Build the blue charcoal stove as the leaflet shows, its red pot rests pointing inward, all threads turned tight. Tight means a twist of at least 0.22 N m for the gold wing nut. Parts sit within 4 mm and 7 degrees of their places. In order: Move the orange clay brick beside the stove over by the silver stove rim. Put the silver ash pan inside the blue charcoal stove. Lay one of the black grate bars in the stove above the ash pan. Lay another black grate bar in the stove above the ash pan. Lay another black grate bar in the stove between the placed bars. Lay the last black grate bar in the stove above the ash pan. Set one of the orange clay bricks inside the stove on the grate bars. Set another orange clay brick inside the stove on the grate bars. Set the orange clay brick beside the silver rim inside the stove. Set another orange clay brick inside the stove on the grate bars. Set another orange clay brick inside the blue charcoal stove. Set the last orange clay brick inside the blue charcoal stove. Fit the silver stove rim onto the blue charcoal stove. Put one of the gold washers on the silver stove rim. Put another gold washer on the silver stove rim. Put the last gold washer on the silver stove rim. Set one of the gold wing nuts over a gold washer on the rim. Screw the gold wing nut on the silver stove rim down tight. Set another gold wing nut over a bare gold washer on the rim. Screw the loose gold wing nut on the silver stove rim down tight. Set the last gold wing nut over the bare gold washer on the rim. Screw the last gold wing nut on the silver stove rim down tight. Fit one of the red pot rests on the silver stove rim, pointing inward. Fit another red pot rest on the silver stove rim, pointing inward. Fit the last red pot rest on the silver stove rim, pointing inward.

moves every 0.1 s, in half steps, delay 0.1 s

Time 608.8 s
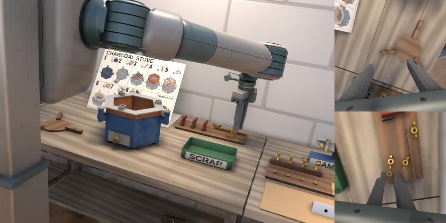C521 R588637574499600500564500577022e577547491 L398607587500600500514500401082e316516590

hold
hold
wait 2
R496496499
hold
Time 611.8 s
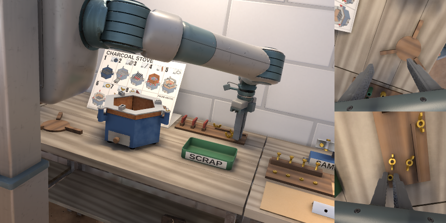C521 R588645572500600500564500577014e576551492 L398607587500600500514500401082e316516590

R410412464
R382416453498502501500
R359420445
R349422439
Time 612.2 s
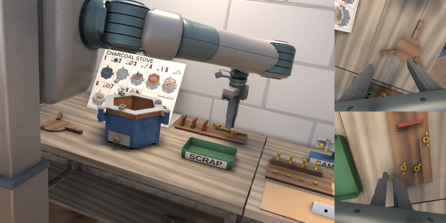C521 R575632567501600500564499577014e580545485 L398607587500600500514500401082e316516590

R345424438e509470481
R344424436e505470495
R344424436
R344424436499502502500
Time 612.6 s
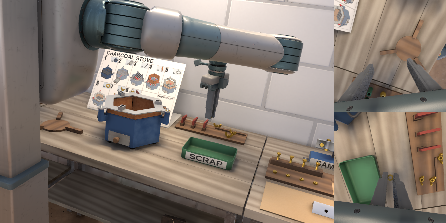C521 R551620558501600500565499576014e582540480 L398607587500600500514500401082e316516590

R342426437
R340432437
R338446436
R335460435e472490580
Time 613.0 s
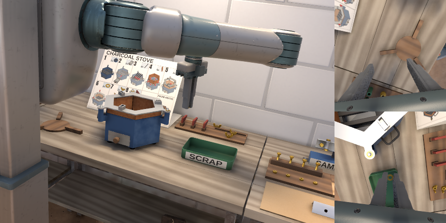C521 R527609549501600501565499576014e581536483 L398607587500600500514500401082e316516590

R333476433e459494600
R329484434
R327490443
R324490454499502502500
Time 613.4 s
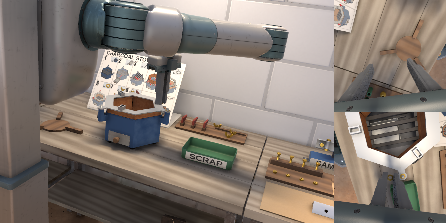C521 R501605540501600501565499576014e576535497 L398607587500600500514500401082e316516590

R321492474
R319492491e361510668
R325492504e348504657
R337490509
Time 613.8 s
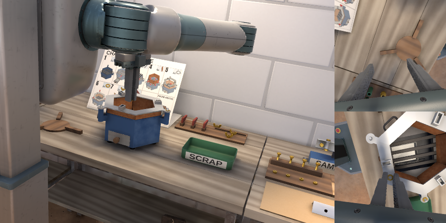C521 R474604537500600500566500575014e560537522 L398607587500600500514500401082e316516590

R365492507
R400494504
R440496500
R470498498
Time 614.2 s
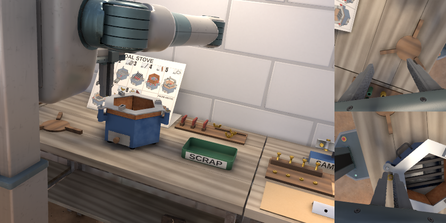C521 R453603539500600500566500575014e538537541 L397607587500600500514500401082e316516590

hold
R498498499
hold
hold
hold
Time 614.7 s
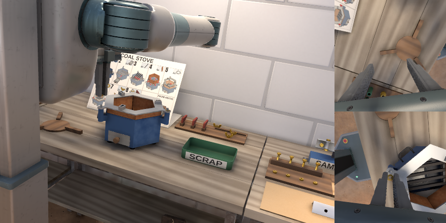C521 R450602539500600500566500575014e535537543 L398607587500600500514500401082e316516590

hold
R503500495
R505500495
hold
hold
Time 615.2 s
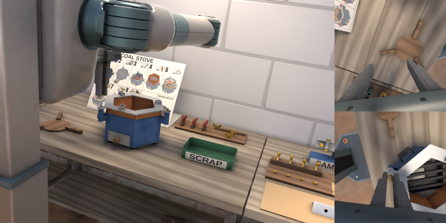C521 R450603539500600500566500575014e535537543 L398607587500600500514500401082e316516590

hold
hold
R500514500
R500530500
R500542500
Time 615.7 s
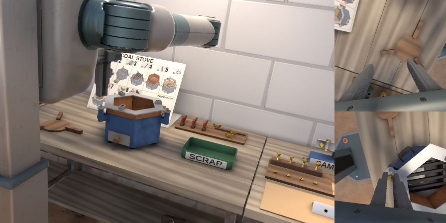C521 R451603538500600500566500575014e535537543 L398607587500600500514500401082e316516590

R500544500
R499532498
hold
hold
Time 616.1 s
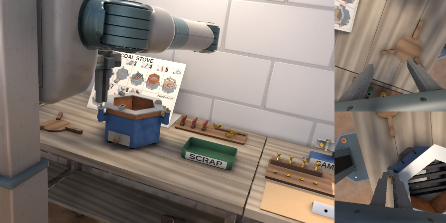C521 R451609539500600500566500575014e535543543 L398607587500600500514500401082e316516590

R501500498
hold
hold
R501504498
R501508498
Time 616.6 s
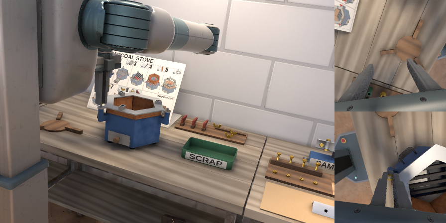C521 R451610539500600500566500575014e535543542 L398607587500600500514500401082e316516590

R501516498
R501518498
R501516498
hold
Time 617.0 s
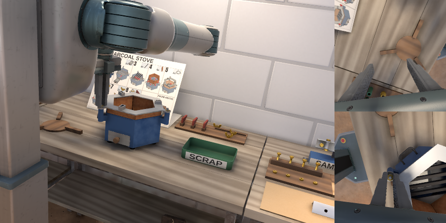C521 R451613539500600500566500575014e535545542 L398607587500600500514500401082e316516590

hold
hold
hold
R501498496500500500510
R501498496500500500508
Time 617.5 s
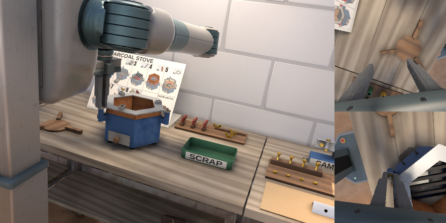C521 R451614539500600500566500575014e535546542 L398607587500600500514500401082e316516590

hold
hold
R501494498
R502476499
R506454500
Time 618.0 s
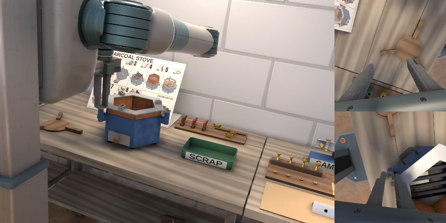C521 R451613539500600500566500575022e535545542 L398607587500600500514500401082e316516590

R522442504
R545442513500498500500e545448475
R581458524e579458448
R615474533500496500500e605466422
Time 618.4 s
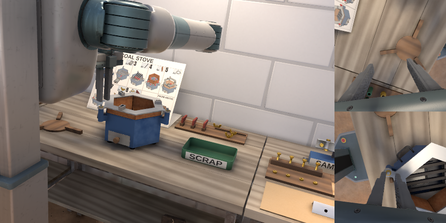C521 R453606540500600500566500575022e538540541 L397607587500600500514500401082e316515590

R641490541
R658496547500496500500
R662498549500496500500
R666500548
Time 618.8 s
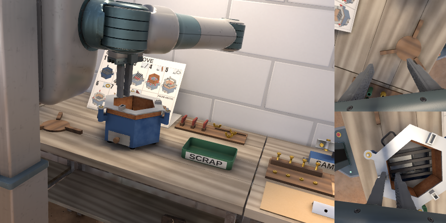C521 R476603547499600500564501577022e560536522 L398607587500600500514500401082e316516589

R666502548501496498500e587492383
R666504548501496498500e572492391
R664516549501494498500e560496401
R662530549e549506412
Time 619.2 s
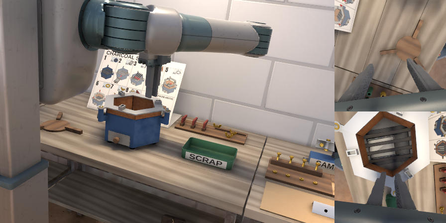C521 R498604554500600500563501578022e570535508 L398607587500600500514500401082e316516589

R660546548502496499500e535516429
R656556547502496499500e527522439
R656564547501496498500e519526454
R653566546501496498500e512524468
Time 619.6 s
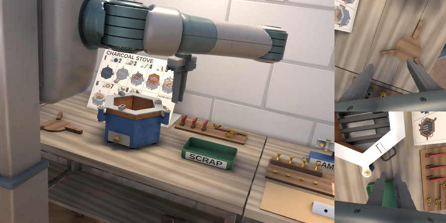C521 R526611562499600499561501579022e577537493 L398607587500600500514500401082e316515590

R653568546501496498500
R651568546501496498500
R652568548501496498500
R652566548501496498500
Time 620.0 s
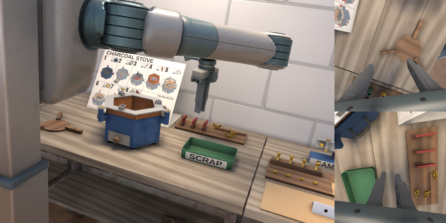C521 R547620569499600499559501580022e578540490 L398607587500600500514500401082e316516590

R645564546501496498500
R634558543503496497500
R609548535
R580536526
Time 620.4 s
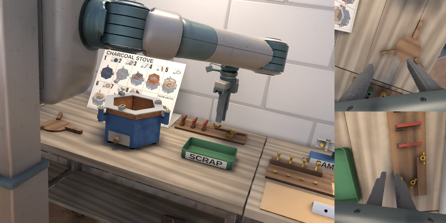C521 R571631576499600499558501582022e577545493 L398607587500600500514500401082e316516589

R548522516501498498500
R521510509
hold
hold
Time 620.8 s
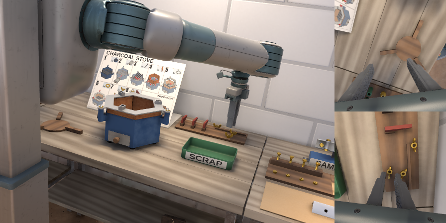C521 R581636579500600499557501582022e575547496 L398607587500600500514500401082e316516589

hold
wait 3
R496496501
hold
hold
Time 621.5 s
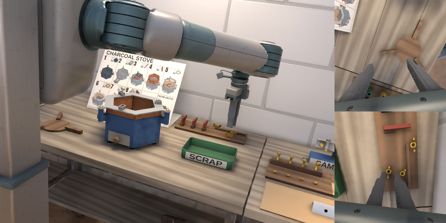C521 R581636579500600500557500582022e575547497 L398607587500600500514500401082e316516589

R498498499
hold
hold
R496514493501498502503
R495532489
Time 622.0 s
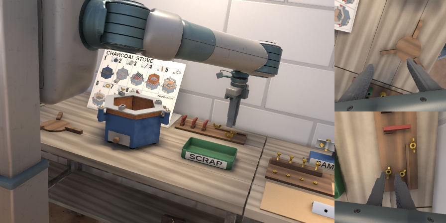C521 R581636579500600500557500582023e575547497 L398607587500600500514500401082e316516589

R495552489502498501500
R498560492
R498556494
R499542498
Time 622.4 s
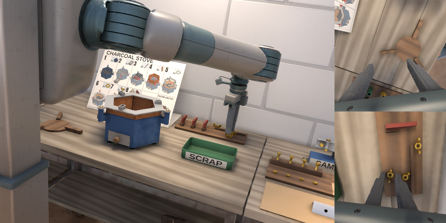C521 R581644578500600500556500583025e574550496 L398607587500600500514500401082e316516589

R498524499
R498510499
hold
hold
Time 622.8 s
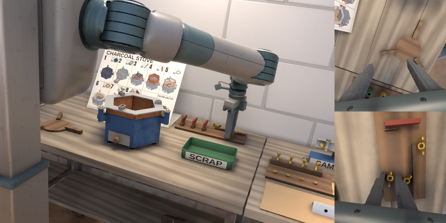C521 R580648578500600501556500583025e573553497 L398607587500600500514500401082e316516589

hold
hold
R499498498500500500475
hold
hold
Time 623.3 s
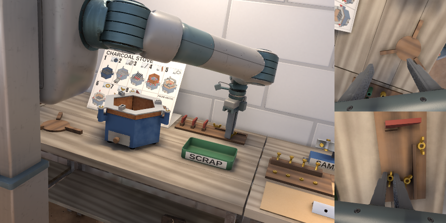C521 R581648578500600501556500583015e573553497 L398607587500600500514500401082e316516589

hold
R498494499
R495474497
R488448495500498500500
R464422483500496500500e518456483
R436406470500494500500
